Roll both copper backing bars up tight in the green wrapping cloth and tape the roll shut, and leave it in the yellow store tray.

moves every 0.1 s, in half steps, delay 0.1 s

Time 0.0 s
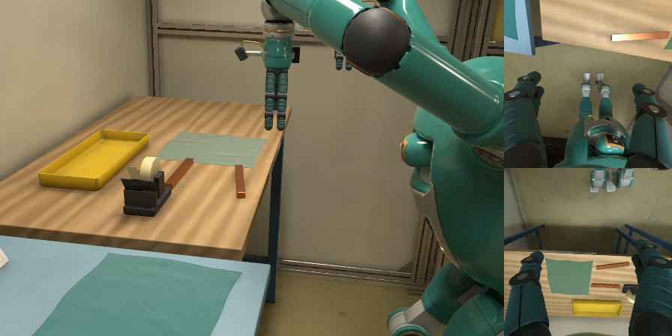C521 R557552575501600500495500400126t500425646i512574647m488574647e596511636 L515567505501600500504500600126t500575645i512426647m488426647e547524439

hold
B501499500
B503495499
B506490497
B510485495
B513481494
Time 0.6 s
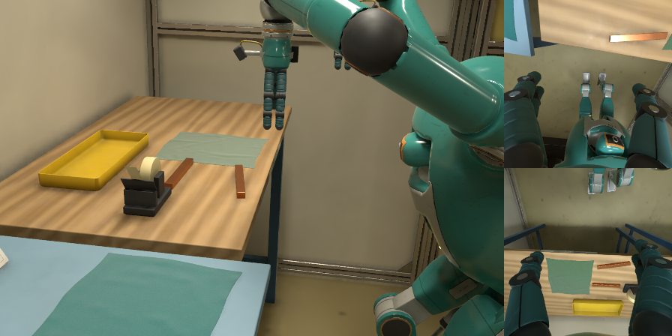C521 R557552576501600500495500400126t500425646i512574647m488574647e596511638 L514567507500600500505500600126t500575645i512426647m488426647e545524441

B516477493
B518473492
B520469491
B521466490
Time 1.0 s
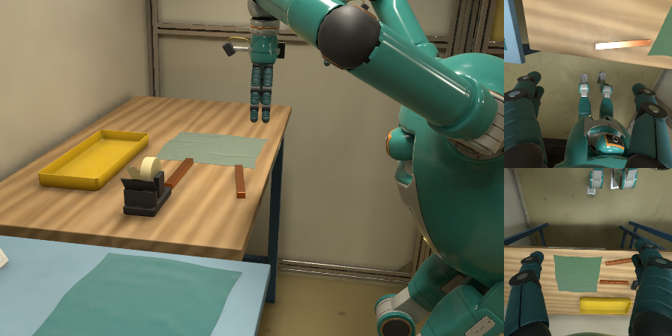C521 R552552588501600500493500400126t500425646i512574647m488574647e592511648 L508567519500600500507500600126t500575645i512426647m488426647e537524453

B523465489
B524463489
B525462489
B525462488
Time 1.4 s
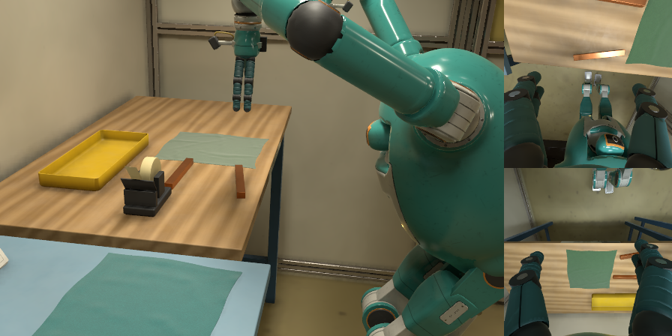C521 R544552609501600500489500401126t500425646i512574647m488574647e586511670 L498567542501600500510500599126t500575645i512426647m488426647e523524476

B525463488
B524463489
B523465490
B521467490
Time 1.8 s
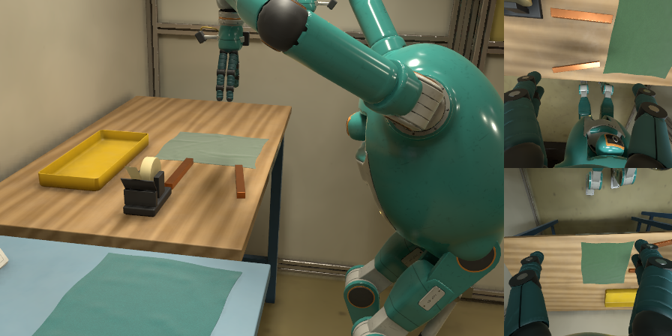C521 R538552626501600500486500401126t500425646i512574647m488574647e582511684 L490567561501600500513500599126t500575645i512426647m488426647e515524492

B519470491
B517474492
B515478493
B512482494
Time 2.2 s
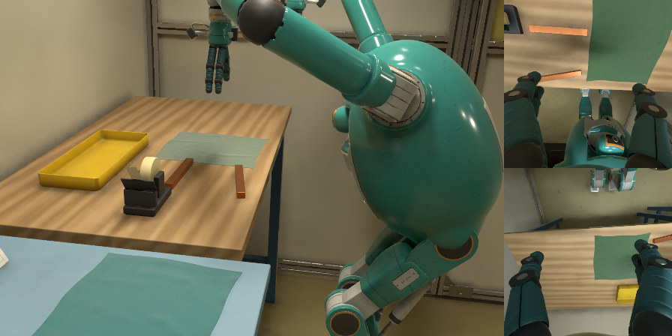C521 R533552643501600500483500401126t500425646i512574647m488574647e579511698 L483567578501600500516500599126t500575645i512426647m488426647e506524509

B509486496
B506491498
hold
hold
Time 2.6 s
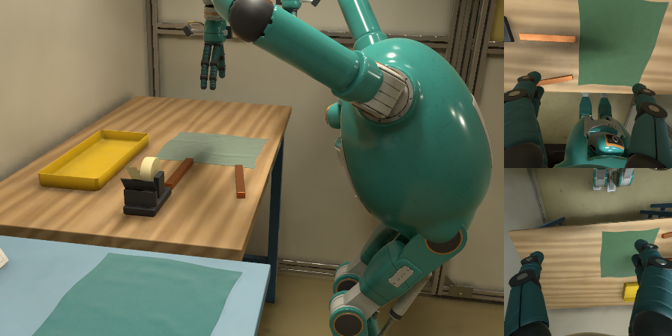C521 R530552651501600500482500402126t500425646i512574647m488574647e577511706 L480567587501600500517500599126t500575645i512426647m488426647e502524517

hold
hold
hold
hold
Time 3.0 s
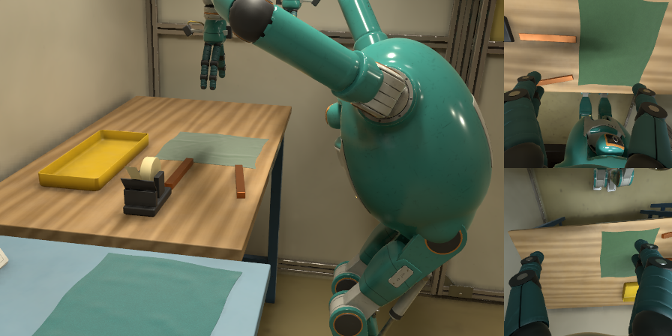C521 R531552650501600500482500402126t500425646i512574647m488574647e577511705 L480567586501600500517500599126t500575645i512426647m488426647e502524517

hold
R501498502
R499498507501498502500
R498498513501494502500e511500503
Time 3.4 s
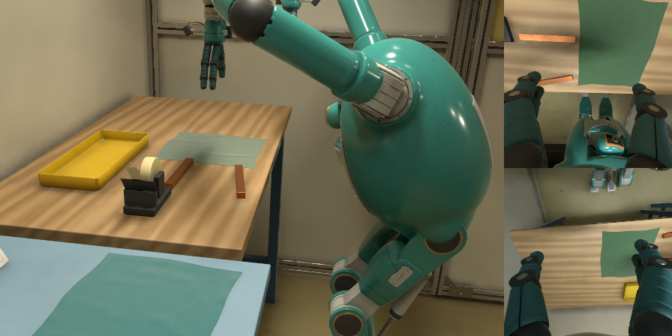C521 R530552651500600500482500402126t500425646i512574647m488574647e577511706 L480567586501600500517500599126t500575645i512426647m488426647e502524517

R499498514499492503500e516498505
R499496519500492504500e517500507
R497496524500492504500e518502508
R497496527500490504500e521502509
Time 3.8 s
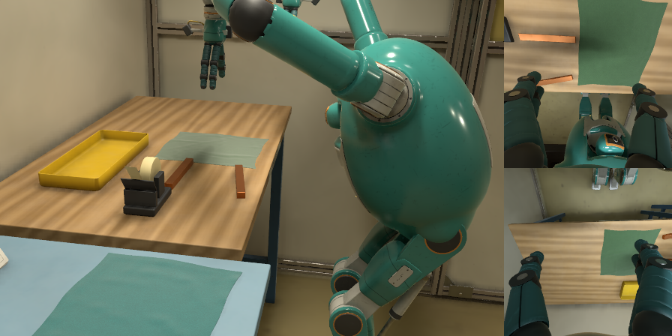C521 R530551654498600500488500401126t500425646i512574647m488574647e580511707 L480567586501600500517500599126t500575645i512426647m488426647e502524517

R497494529501486506500e524502510
R499494532501484506500e526504511
R500494537501484506500e527508512
R499494539501482506500e529510516
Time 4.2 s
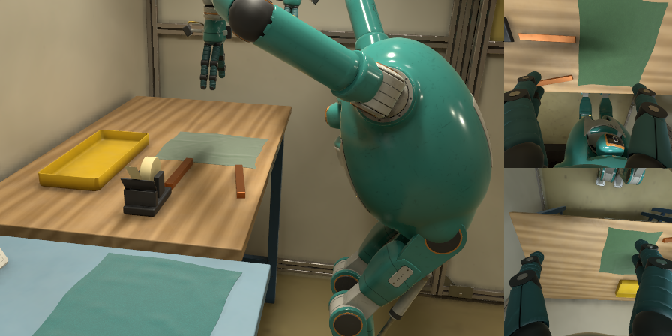C521 R530550662493600500500500400126t500425646i512574647m488574647e587513710 L480567586501600500517500599126t500575645i512426647m488426647e502524517

R500496541501478506500e527512517
R500498541499476507500e528516519
R501502543498474505500e529520520
R501502543498472505500e527522520
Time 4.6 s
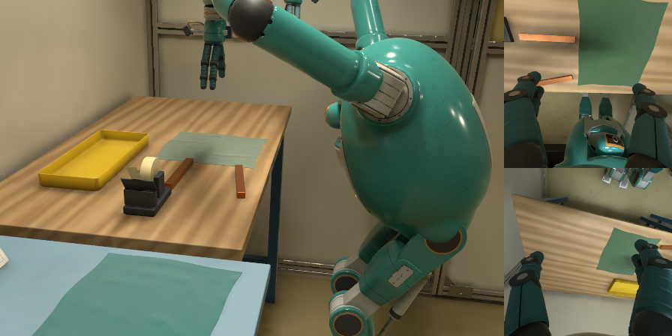C521 R530550671489599497517499402126t500425646i512574647m488574647e593516714 L480567586501600500517500599126t500575645i512426647m488426647e502524517

R501504543499470507500e525524521
R500508541499468507500e521528522
R498512538498464505500e517530523
R496516534497460506500e514532522
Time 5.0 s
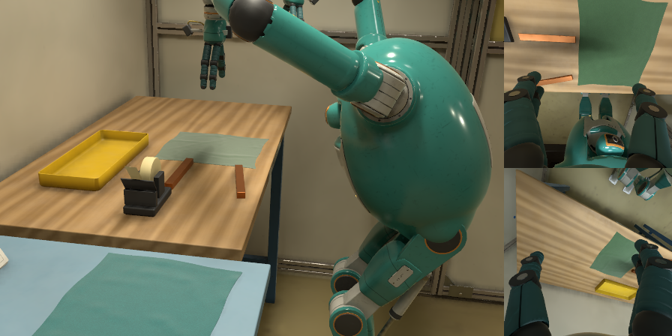C521 R530551679485599492541499409126t500425646i512574647m488574647e598523719 L480567586501600500517500599126t500575645i512426647m488426647e502524517

R494518531498458508500e510534522
R494520526499456507500e504534520
R491522521499454507500e497534520
R488524516499452507500e492534518
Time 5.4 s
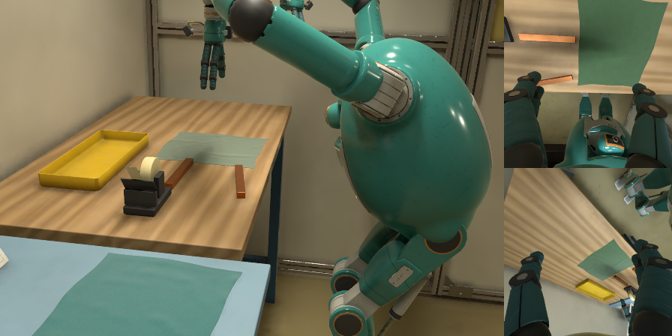C521 R528555684483598486565500424126t500425646i512574647m488574647e599528722 L480567586501600500517500599126t500575645i512426647m488426647e502524517

R485526510499448507500e486532517
R484528504500446509500e481530515
R482526496500444509500
R481526490502442508500
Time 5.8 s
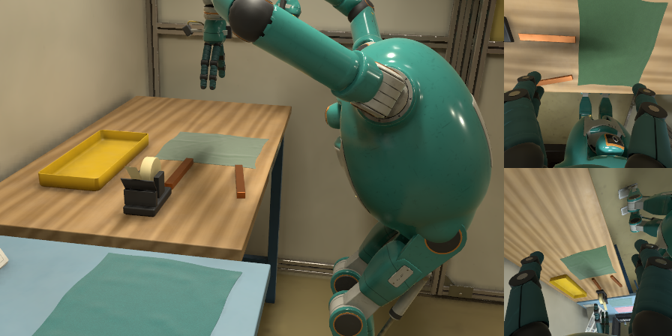C521 R525560686484596479589504454126t500425646i512574647m488574647e596536726 L480567586500600500517500599126t500575645i512426647m488426647e502524517

R479528486504442507500e465522508
R479524482505442509500e468512504
R480520477506438511500e464510501
R481520474508440510500e462508501
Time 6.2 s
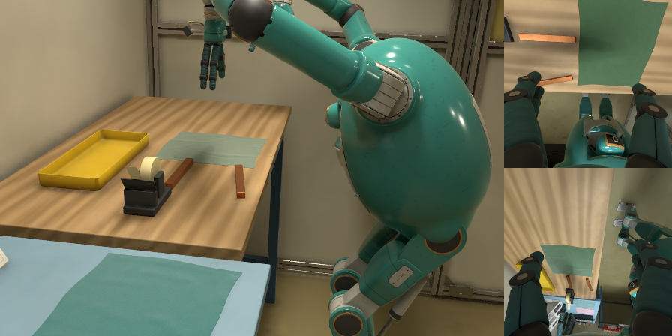C521 R521565683489596475599511496126t500425646i512574647m488574647e589540728 L480567586501600500517500599126t500575645i512426647m488426647e502524517

R481518474507442508500e462502498
R481516474507442508500e462494493
R484514475509444509500e464494492
R487510475511446508500e466490491
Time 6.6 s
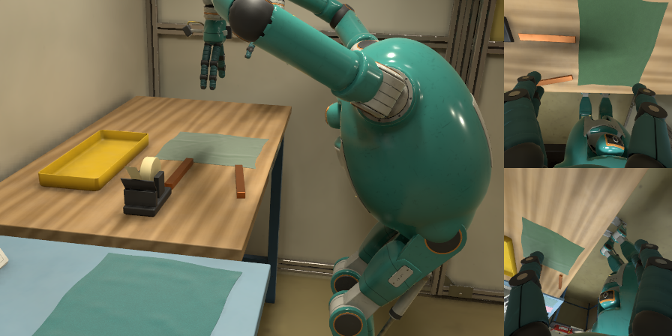C521 R517569677494597476591515539126t500425646i512574647m488574647e580541728 L480567586501600500517500599126t500575645i512426647m488426647e502524517

R489510476510448506500e469486490
R489508476510450506500e470482487
R490506478512454505500e472480486
R492504481512456505500e476478486
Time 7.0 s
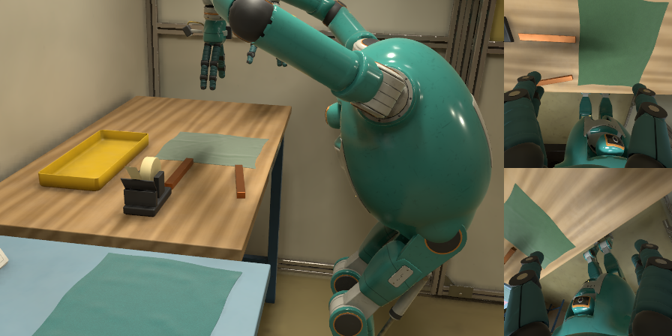C521 R515571672498598482568514571126t500425646i512574647m488574647e573538726 L480567586501600500517500599126t500575645i512426647m488426647e502524517

R494504485511460503500e482480487
R493504488511464503500e484480488
R494502489511466503500e486478487
R497500490510470501500e489480488
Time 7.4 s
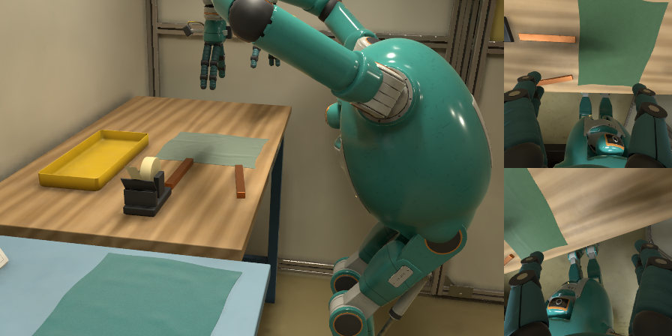C521 R513572669499600490544509589126t500425646i512574647m488574647e569533723 L480567586500600500517500599126t500575645i512426647m488426647e502524517

R498500492510474501500e489482488
R498500496507478501500e492484490
R496498497507480501500
R499500498507484501500e496488493
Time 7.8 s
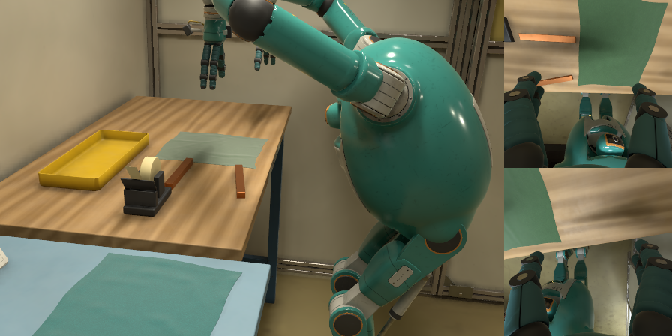C521 R513572668500600496527503596126t500425646i512574647m488574647e566529720 L480567586500600500517500599126t500575645i512426647m488426647e502523517

R499500498504488500500
R499500498503492501500
hold
R500500500500498500500
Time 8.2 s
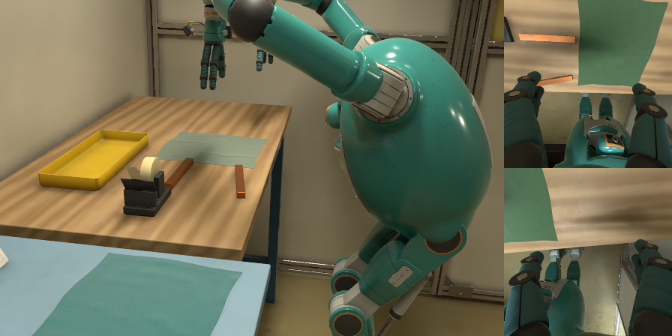C521 R512572668500600500519500598126t500425646i512574647m488574647e565528719 L480567586501600500517500599126t500575645i512426647m488426647e502524517

hold
hold
L489518481500476500500t500497500i500503500m500503500
L477538462500450500500t500488500i500512500m500512500
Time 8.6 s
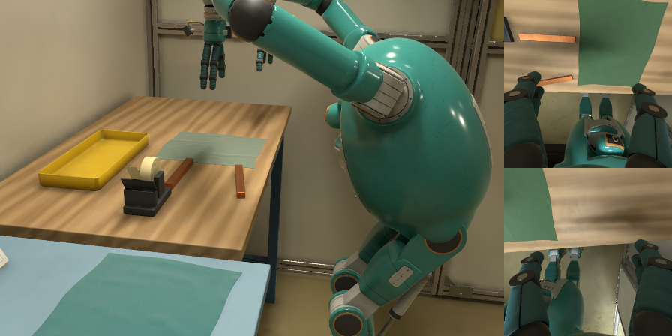C521 R512572668500600500518500598126t500425646i512574647m488574647e565528719 L480567586500600500516500599126t500575645i512426647m488426647e502524517

L471546452500440500500t500488500i500512500m500512500
L474544453500440500500t500490500i500511500m500511500
L475544454500440500500t500493500i500511500m500511500
L475546454500440500500t500494500i500511500m500511500e508512468
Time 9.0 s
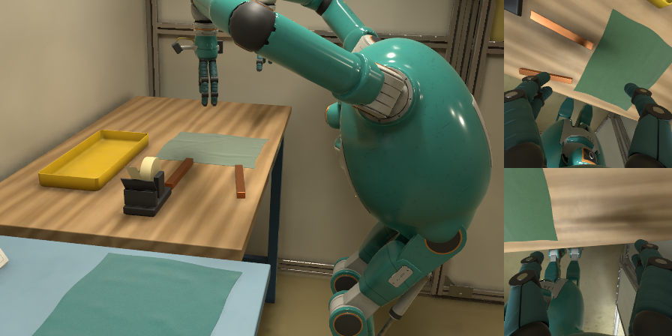C521 R512572668500600500518500598126t500425646i512574647m488574647e565528719 L474577576500600500472500596105t500562646i512440647m488440647e503527509

L472544454500440500500t500494500i500511500m500511500e509510470
L472542454500440500500t500494500i500511500m500511500e509512470
L473544455500440500500t500493500i500511500m500511500e505514477
L475546454498440501500t500492500i500511500m500511500
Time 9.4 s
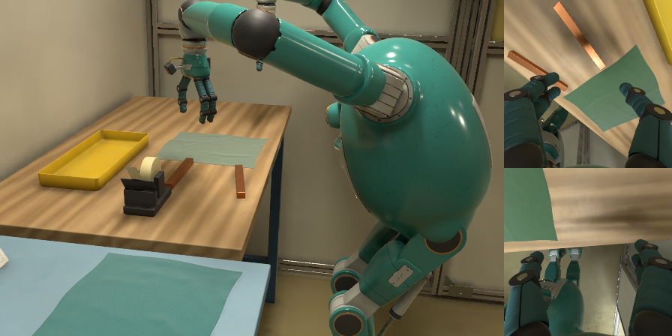C521 R512572668500600500518500598126t500425646i512574647m488574647e565528719 L467588566501600500429500570082t500554646i512455647m488455647e505531501

L475544454498440501500t500491500i500512500m500512500
L473544455500440500500t500491500i500512500m500512500
L472544454500440500500t500491500i500505500m500505500
L474540457499444503500t500492500i500505500m500505500
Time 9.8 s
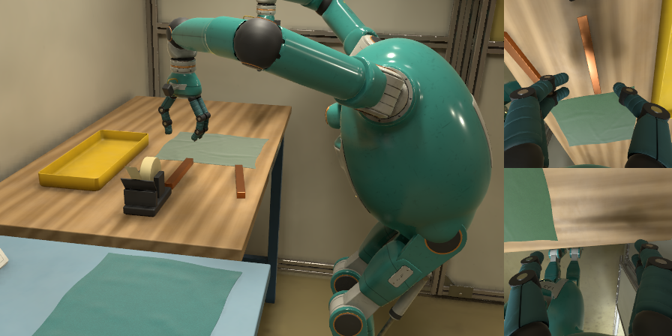C521 R512572668500600500518500598126t500425646i512574647m488574647e565528719 L461597556501600500405501532059t500543646i512467647m488467647e506535496

L486526474498466501500t500489500
L495510491500488500500t500498499i500504499m500504499
Lt500490498i500510498m500510498
Lt500498500i500501500m500501500
